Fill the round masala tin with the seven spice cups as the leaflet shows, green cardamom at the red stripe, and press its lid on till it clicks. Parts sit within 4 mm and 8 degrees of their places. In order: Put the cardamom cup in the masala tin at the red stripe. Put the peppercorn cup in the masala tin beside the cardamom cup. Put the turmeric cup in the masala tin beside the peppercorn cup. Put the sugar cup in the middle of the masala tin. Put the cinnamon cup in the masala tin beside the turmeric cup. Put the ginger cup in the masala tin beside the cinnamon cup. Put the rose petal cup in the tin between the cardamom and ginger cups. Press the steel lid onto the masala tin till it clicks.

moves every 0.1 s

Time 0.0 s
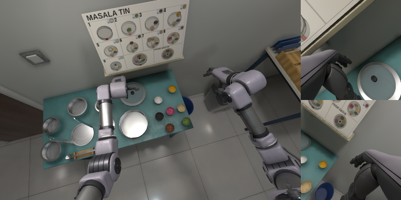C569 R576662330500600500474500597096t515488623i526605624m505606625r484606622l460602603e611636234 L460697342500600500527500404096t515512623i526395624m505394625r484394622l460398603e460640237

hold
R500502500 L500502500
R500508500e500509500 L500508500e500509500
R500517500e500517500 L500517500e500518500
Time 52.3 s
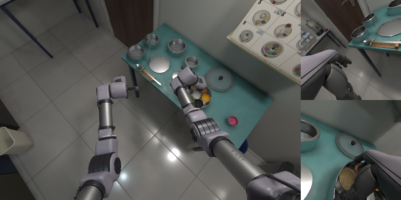C569 R571710350500600500598500518037t515511625i523580626m505545563r488543556l472540551e551638267 L460697342500600500527500404096t515512623i526395624m505394625r484394622l460398603e460640237

Rt500499500i500501500
R500500500t500499500
Rt500497500i500503500
R500499500t500497500i500503500
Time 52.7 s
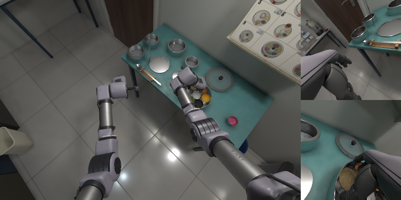C569 R571710350500600500598500518040t515509625i524581626m505545563r488543556l472540551e551638267 L460697342500600500527500404096t515512623i526395624m505394625r484394622l460398603e460640237

R500491500i500503500m500500501r500500501l500500501
R502482499t500500499i500502500m500499505r500499505l500499504
R509475491500499500500t500501500m500500506r500497506
R518474480500498500500t500499500i500503500m500500506r500497507l500499504
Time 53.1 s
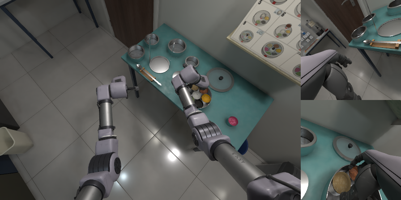C569 R573702348500600500598500519041t515508624i524584626m505544568r489541561l473539554e553641264 L460697342500600500527500404096t515512623i526395624m505394625r484394622l460398603e460640237

R528482469500496500500t500496500i500505500m500500506r500499505l500499504
R534490462500495500500m500499505r500500504l500499504
R537497460499495500500m500499504l500499504
R538499459499494500500
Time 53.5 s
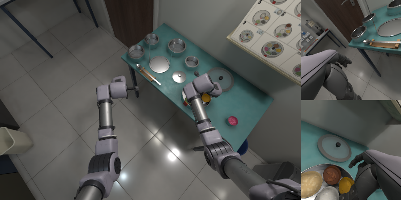C569 R587698333500600500597500525047t515504624i524588626m505543573r489540565l473538559e565649247 L460697342500600500527500404096t515512623i526395624m505394625r484394622l460398603e460640237

R537500460500494500500
R536500460500495500500
R537500460500495500500
R537500461500495499500
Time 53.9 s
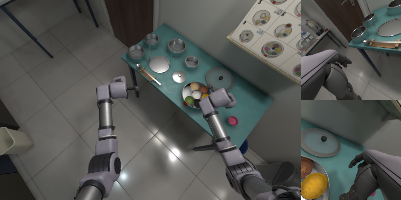C569 R602698316500600501594500533047t515504624i524589626m505543574r489540566l473538560e584651228 L460697342500600500527500404096t515512623i526395624m505394625r484394622l460398603e460640237

R538501459499495499500
R537502460499495500500
R535505462500495500500
R531509467500495500500
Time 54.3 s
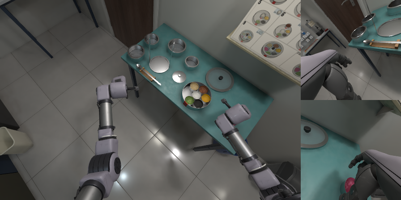C569 R617699300501600500592499540047t515504624i524589626m505543574r489540566l473538560e606641211 L461697342500600500527500404096t515512623i526395624m505394625r484394622l460398603e460640237

R521513476
R513515485500498501500
R506511494
R502504498
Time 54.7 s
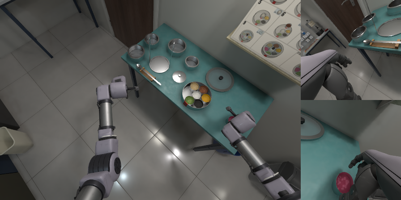C569 R622704295500600500591500542047t515504624i524589626m505543574r489540566l473538560e613635205 L460697342500600500527500404096t515512623i526395624m505394625r484394622l460398603e460640237

hold
hold
R500509501t500502500i500499500
R500517501t500505500i499495500
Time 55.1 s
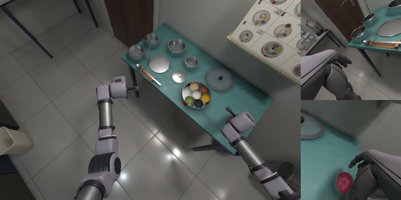C569 R622706295500600500591500542046t515505624i524588626m505543574r489540566l473538560e612636205 L461697342500600500527500404096t515512623i526395624m505394625r484394622l460398603e460640237

R499517500t500509500i499492500
R499513500t500505500i499491500
Rt500504500i499496500
R500502500t500503500i499497500
